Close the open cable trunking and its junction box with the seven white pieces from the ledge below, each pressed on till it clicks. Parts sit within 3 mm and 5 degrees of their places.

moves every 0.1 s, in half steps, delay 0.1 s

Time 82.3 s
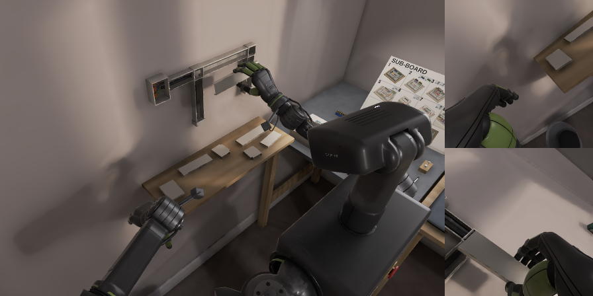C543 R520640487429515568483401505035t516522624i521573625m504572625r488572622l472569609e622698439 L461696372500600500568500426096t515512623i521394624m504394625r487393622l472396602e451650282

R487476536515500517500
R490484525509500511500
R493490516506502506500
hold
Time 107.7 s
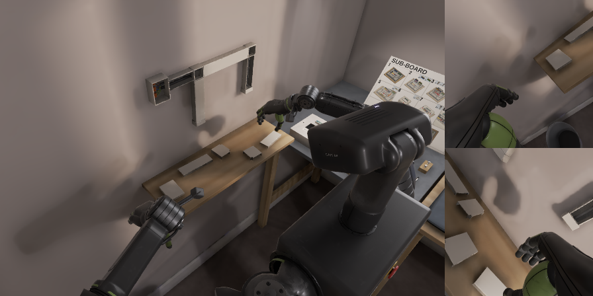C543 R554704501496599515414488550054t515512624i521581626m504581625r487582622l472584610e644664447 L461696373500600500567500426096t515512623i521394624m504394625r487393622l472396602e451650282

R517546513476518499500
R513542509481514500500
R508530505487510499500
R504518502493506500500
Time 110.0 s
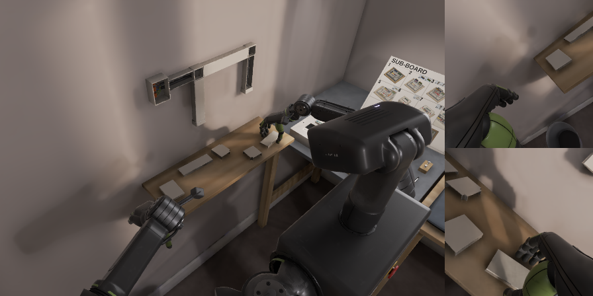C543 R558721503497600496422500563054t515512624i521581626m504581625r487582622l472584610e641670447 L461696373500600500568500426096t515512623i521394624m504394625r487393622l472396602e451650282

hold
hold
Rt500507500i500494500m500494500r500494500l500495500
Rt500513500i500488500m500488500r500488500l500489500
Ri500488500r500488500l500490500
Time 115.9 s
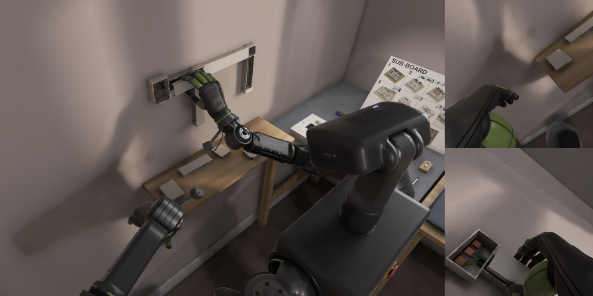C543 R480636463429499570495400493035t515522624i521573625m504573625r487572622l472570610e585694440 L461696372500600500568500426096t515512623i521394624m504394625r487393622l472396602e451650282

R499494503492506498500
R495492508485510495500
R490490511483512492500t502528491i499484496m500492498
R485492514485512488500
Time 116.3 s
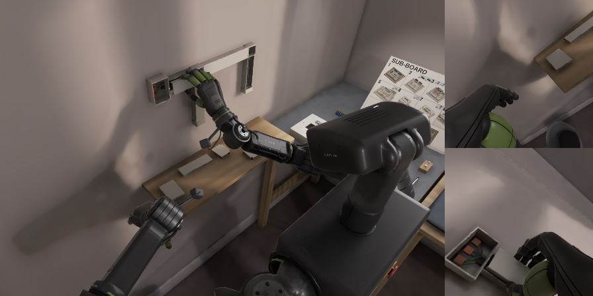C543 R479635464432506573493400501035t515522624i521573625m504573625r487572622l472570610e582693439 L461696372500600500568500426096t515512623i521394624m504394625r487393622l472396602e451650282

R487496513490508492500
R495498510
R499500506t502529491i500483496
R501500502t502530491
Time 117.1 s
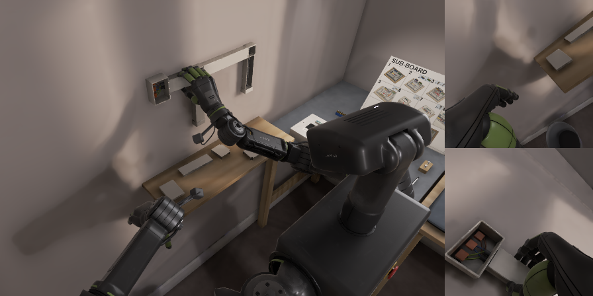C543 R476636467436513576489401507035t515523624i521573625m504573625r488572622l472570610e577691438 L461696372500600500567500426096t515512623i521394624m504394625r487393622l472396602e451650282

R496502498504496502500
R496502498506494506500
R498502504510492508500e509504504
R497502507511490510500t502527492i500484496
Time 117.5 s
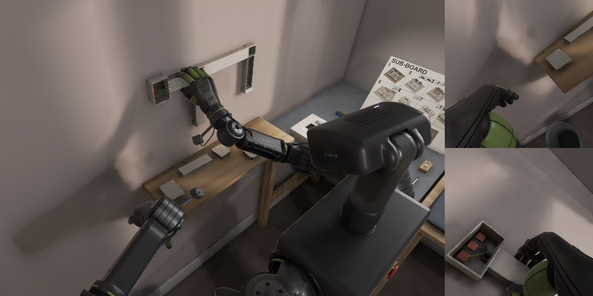C543 R475636467434508575491400504035t515523624i521573625m504573625r488572622l472570610e577692438 L461696373500600500567500426096t515512623i521394624m504394625r487393622l472396602e451650282

R498500508511492510500
R498500508507494507500
hold
R500498504501498502500
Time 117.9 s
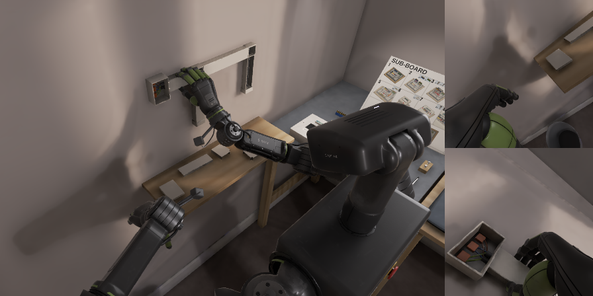C543 R474636468430500571497400496035t515522624i521573625m504573625r488572622l472570610e579693438 L461696372500600500567500426096t515512623i521394624m504394625r487393622l472396602e451650282

hold
hold
R495498508
R490498514
R486498518t502529491
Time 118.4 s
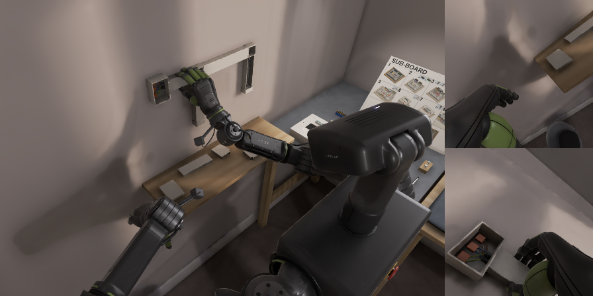C543 R474636468429499571497400496035t515522624i521573625m504573625r488572621l472570610e579693438 L461696372500600500568500426096t515512623i521394624m504394625r487393622l472396602e451650282

R482498523t503531490i499484496
R479498527t503533489i499483496
R478500528t503535487i500482495m500492498
Rt504537486i500482495r500496499
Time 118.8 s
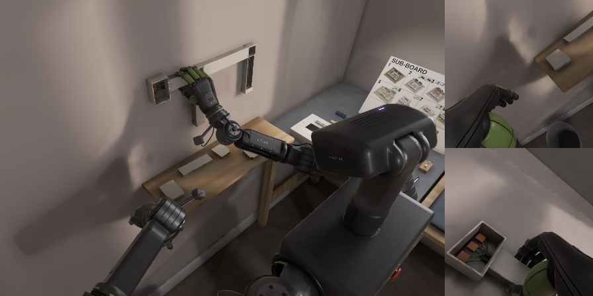C543 R474636469429499571498400496035t515521624i520571625m504571624r488571621l472570610e578692438 L462696372499600501567501426096t515512623i521394624m504394625r487393622l472396602e451650282

R483500522t504538486i500481495
R489500516t504540485i500480495m500492498
R496500509t504541485
R501500502t504540485i500481495
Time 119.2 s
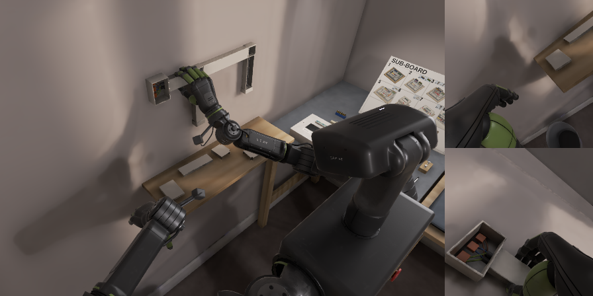C543 R473636469429499570498400496035t515521624i521571624m504571624r488570621l472570610e578692438 L462696372499600501567501426096t515512623i521394624m504394625r487393622l472396602e450650282

R507500496t504538486
R508498495t503535488i499481495m501492498e507498503
R507498493t503532489i499482495
Rt503530491i500483496m500492498r500496499
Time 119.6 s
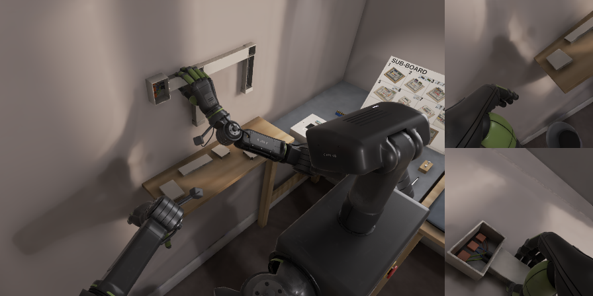C543 R474636469429499571497400496035t515522624i521572625m504572624r488572621l472570610e579693438 L460696373500600500568500426096t515512623i521394624m504394625r487393622l472396602e450650282

Rt502528491i500484496
Rt502527492m500493498
Rt502526492i500485496
Rt501520495i500488498m500495499r500497499
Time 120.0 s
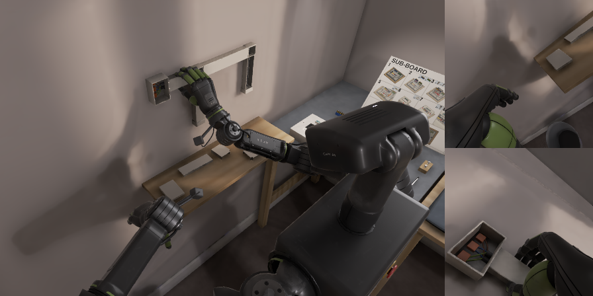C543 R474636469429499571497400496035t515522624i520573625m504573625r487572621l472570610e579692438 L461696373500600500568500426096t515512623i521394624m504394625r487393622l472396602e451650282

Rt500507499i500496500m500498500r500499500
Rt500499500i500501500m500501500r500501500l500501500
Rt500497500i500503500m500503500r500503500l500504500
Rt500496500i500505500m500505500r500505500l500506500
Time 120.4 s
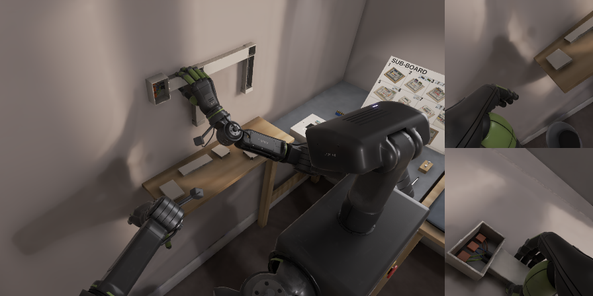C543 R474636468429499571497400496039t515520624i521575626m504574625r487573622l472570610e579693438 L461696372500600500567500426096t515512623i521394624m504394625r487393622l472396602e451650282

Rt500494500i500505500m500505500r500505500l500509500
Rt500496500i500502500m500501500r500503500
R504498502t500499500i500499500
hold
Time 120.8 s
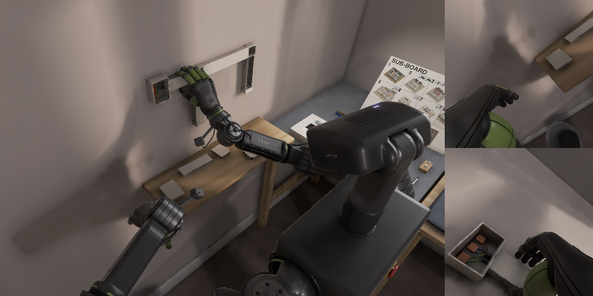C543 R474636468429499571497400496048t515515624i521579626m504578625r487578622l472580610e579693438 L461696372500600500568500426096t515512623i521394624m504394625r487393622l472396602e451650282

R508496497
R511498491t500495500i500506500m500506500r500506500l500506500
R515500483499500498500t500483500i500518500m500518500r500518500l501514498
R522502475495500496500t500479500i500519500m500521500r500518500l501516496
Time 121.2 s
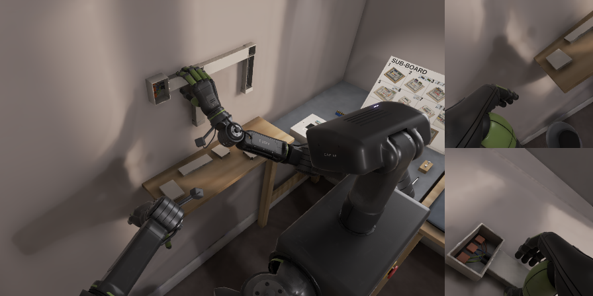C543 R475636467429499571497400496053t515513624i521581626m504581625r487582622l472584610e580693438 L461696372500600500567500426096t515512623i521394624m504394625r487393622l472396602e451650282

R524510466490502492500i500514500r500514500
R521522458484502486500l500506497
R512534455479502482500i500502500e499506494
R505540455475502478500e489504493
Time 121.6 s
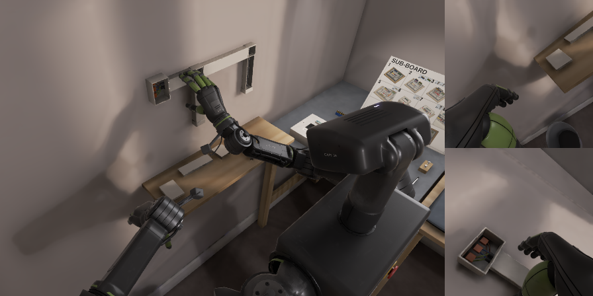C543 R479640459430511571489401506090t515494624i521599626m504599625r487599622l473597606e582696437 L461696372500600500567500426096t515512623i521394624m504394625r487393622l472396602e451650282

R496546460472502475500e478504488
R491550463472504475500e472504482
R487552468474504476500
R485554469474502476500
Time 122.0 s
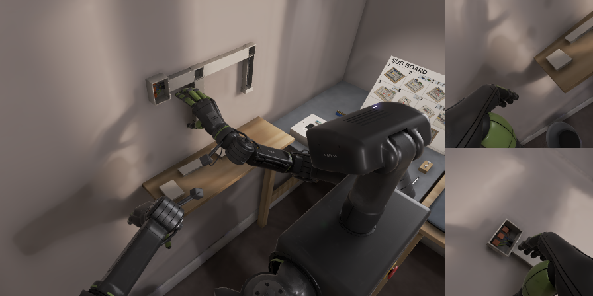C543 R477652450436537568473407526091t515494624i521600626m504599625r487600622l473596606e578697435 L461696372500600500568500426096t515512623i521394624m504394625r487393622l472396602e451650282

R485556472472502475500
R484554475472504475500
R482554478472504475500
R482556478472502475500e466496479
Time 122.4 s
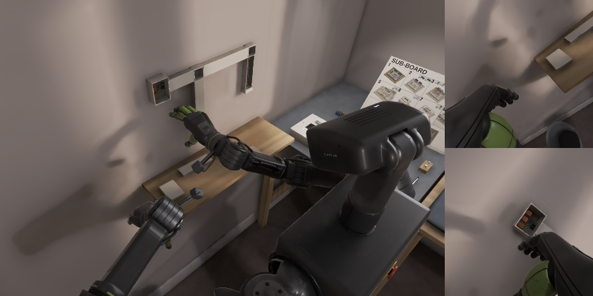C543 R473666444447561558458421545091t515494624i521600626m504599625r487600622l473596606e571698429 L461696372500600500568500426096t515512623i521394624m504394625r487393622l472396602e451650282

R480556479474502476500e468494480
R481556481474502476500
R482556483474504476500
R482560483472504475500e472486485
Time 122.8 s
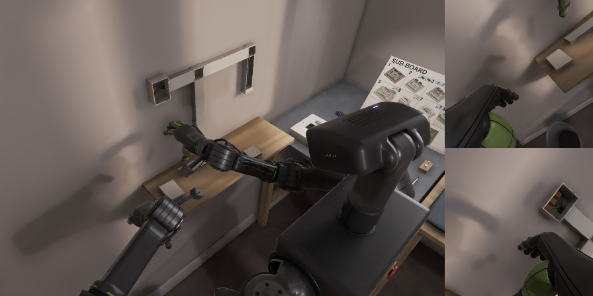C543 R469680439460580544446441560091t515494624i521600626m504599625r487600622l473596606e564697424 L461696372500600500568500426096t515512623i521394624m504394625r487393622l472396602e450650282

R480560484472502475500e476472503
R483560487472502478500e479464511
R484562489472502478500e480464510
R485564491472502475500e479462508
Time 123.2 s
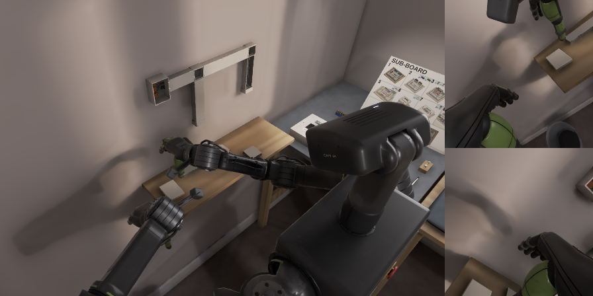C543 R465694435477594526440465571091t515494624i521600626m504599625r487600622l473596606e559693423 L461696372500600500568500426096t515512623i521394624m504394625r487393622l472396602e450650282

R487564491474502476500e476462508
R489560493475502478500e480466506
R492554495479502482500e482472502
R496546498484502486500e487478499
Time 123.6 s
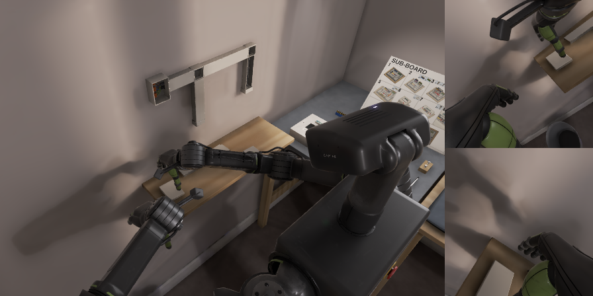C543 R462708433494600507437491577091t515494624i521600626m504599625r487600622l473596606e555685425 L461696372500600500567500426096t515512623i521394624m504394625r487393622l472396602e450650282

R500532500489502490500e492484498
R501518502494500494500e493490500
R502508499497500499500e497498499
Re497498499
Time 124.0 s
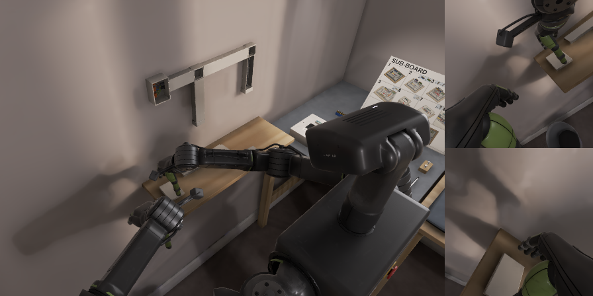C543 R462715433501600500437500578091t515494624i521600626m504599625r487600622l473596606e553682425 L461697372500600500568500426096t515512623i521394624m504394625r487393622l472396602e450650282

hold
hold
R504504500
R507510496e502498503
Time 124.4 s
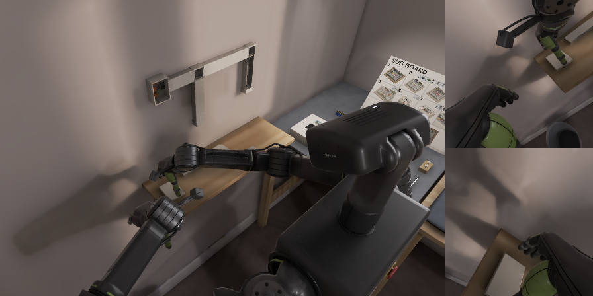C543 R462715433500600500438500578091t515494624i521600626m504599625r487600622l473596606e553681425 L461696372500600500567500426096t515512623i521394624m504394625r487393622l472396602e450650282

R508516495e504498507
R507518496e503498505
R505518497e499498503
R503514498e499496503
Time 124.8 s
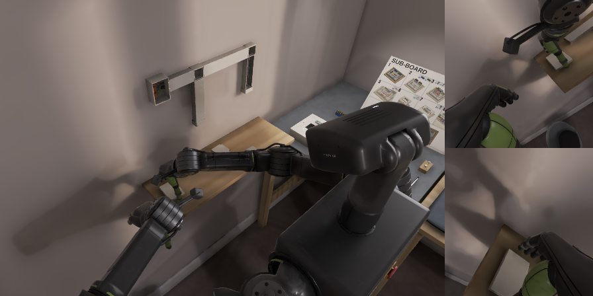C543 R463719432500600500438500578091t515494624i521600626m504599625r487600622l473596606e554682427 L461696372500600500568500426096t515512623i521394624m504394625r487393622l472396602e450650282

R503510501e499494503
R503504501e498492504
R503500501
hold
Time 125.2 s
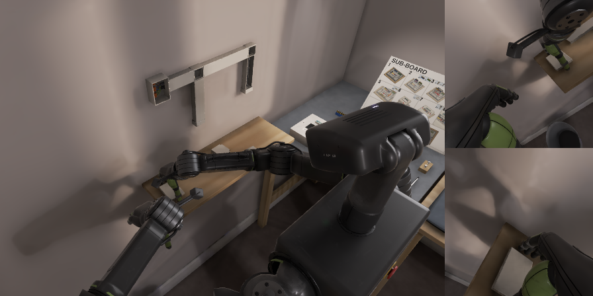C543 R463722432500600500438500578091t515494624i521600626m504599625r487600622l473596606e554680428 L461696372500600500568500426096t515512623i521394624m504394625r487393622l472396602e450650282

hold
Rt500512500i500489500m500488500r500489500l499495502
hold
Rt500510500i500491499m500490500r500490499l499495502
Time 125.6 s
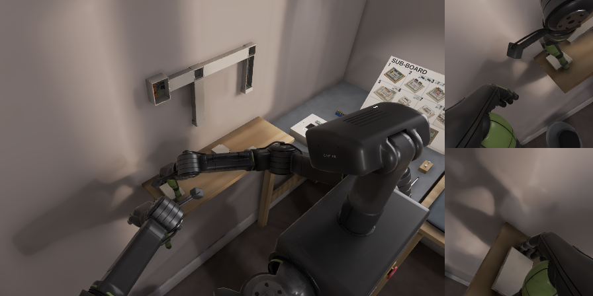C543 R463722432500600500438500578077t515500625i521593626m504593625r487593622l473592608e554680428 L461696372500600500568500426096t515512623i521394624m504394625r487393622l472396602e450650282

Ri500501500m500499500r500501500
Rt501526500i500492501m501495500r501498500l500502500
Rt502544494i500482500m501490499r501495500
R503496498t502547491i500476499m501486498
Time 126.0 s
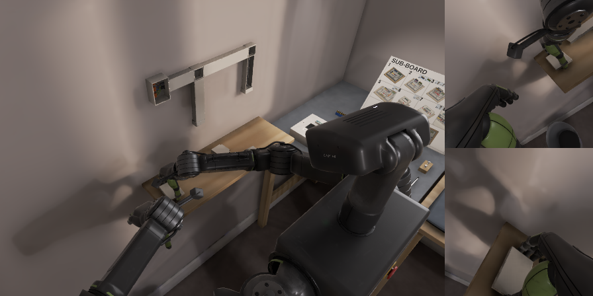C543 R463722432500600500438500578073t516504625i521592626m504592626r487591622l473589609e554680428 L461696372500600500568500426096t515512623i521394624m504394625r487393622l472396602e450650282

R503492501t502547490i500474498m500483498l500499500
R503480501i499473498r500493500
R503466501
R503460501
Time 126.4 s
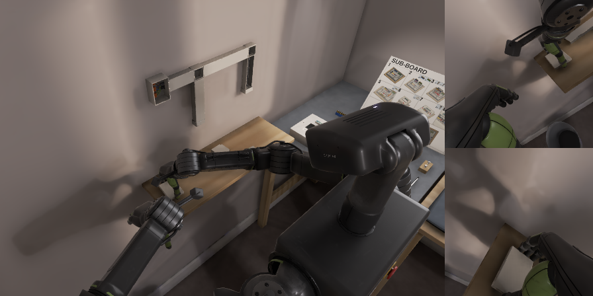C543 R463719432500600500438500578071t516505625i520591626m504591625r487591622l473589609e554680428 L461696372500600500568500426096t515512623i521394624m504394625r487393622l472396602e450650282

R503464501
R504476500
R503488498
Rt500546490r501493500
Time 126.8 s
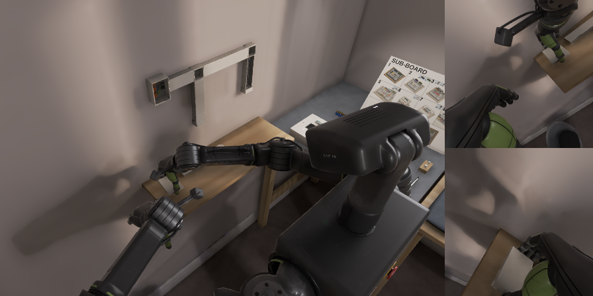C543 R463713432500600500438500578071t516505625i520591626m503591625r487591622l473588609e553677429 L461696372500600500567500426096t515512623i521394624m504394625r487393622l472396602e450650282

hold
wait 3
R502496499
hold
hold
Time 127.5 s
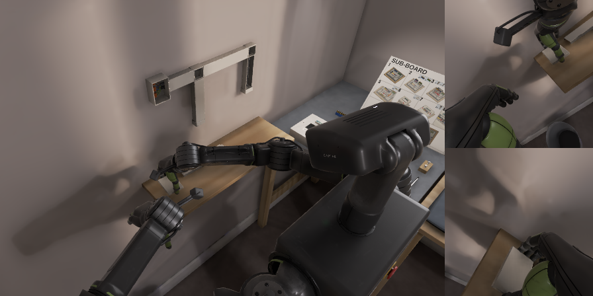C543 R462713431500600500438500578071t516505625i520591626m503591625r487591622l473588609e553677429 L461696372500600500568500426096t515512623i521394624m504394625r487393622l472396602e450650282

R503498501
Rt499546490i501474499
R503496501
R504486500504500502500
R504472500507500507500
R506456499513498513500
